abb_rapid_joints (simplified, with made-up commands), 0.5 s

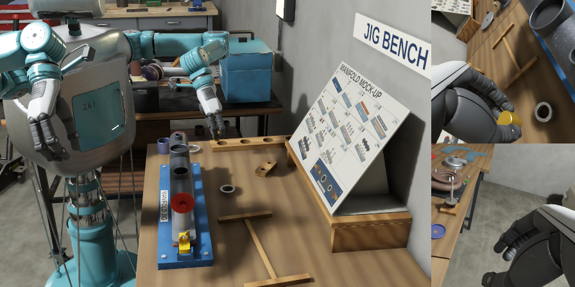R joints 138 63 -112 99 69 -91 106, 548 -437 339, 35 13 -93, 34 -94 0, 29, tips 16 25 125, 22 69 125, 4 69 125. L joints 98 35 -87 110 59 -71 42, 526 90 172, 11 15 -98, -83 56 0, 16, tips 15 -31 124, 21 -62 125, 4 -64 125. Torso joints 308. Base. Camera 1221 -918 713, -51 75 -43, 83 56 -1
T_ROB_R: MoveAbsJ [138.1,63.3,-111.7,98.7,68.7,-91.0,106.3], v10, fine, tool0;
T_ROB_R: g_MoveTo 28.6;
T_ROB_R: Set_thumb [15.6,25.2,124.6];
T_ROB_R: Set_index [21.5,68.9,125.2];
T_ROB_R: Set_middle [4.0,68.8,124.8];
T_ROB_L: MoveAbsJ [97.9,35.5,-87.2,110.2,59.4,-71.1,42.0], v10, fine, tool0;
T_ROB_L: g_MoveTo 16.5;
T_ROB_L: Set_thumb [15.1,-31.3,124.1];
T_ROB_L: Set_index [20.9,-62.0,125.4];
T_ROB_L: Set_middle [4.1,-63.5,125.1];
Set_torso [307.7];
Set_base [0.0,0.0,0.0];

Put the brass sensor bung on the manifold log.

T_ROB_R: MoveAbsJ [137.9,63.3,-111.7,98.7,68.6,-90.9,106.4], v10, fine, tool0;
T_ROB_R: g_MoveTo 28.4;
T_ROB_R: Set_thumb [15.5,25.4,124.6];
T_ROB_L: MoveAbsJ [106.3,18.4,-84.9,114.3,63.1,-92.2,69.6], v300, fine, tool0;
T_ROB_L: g_MoveTo 1.8;
T_ROB_L: Set_thumb [17.1,-52.0,116.6];
T_ROB_L: Set_index [20.2,-48.4,120.7];
T_ROB_L: Set_middle [4.6,-56.4,122.1];
Set_torso [308.9];
Set_base [0.1,-0.1,0.0];
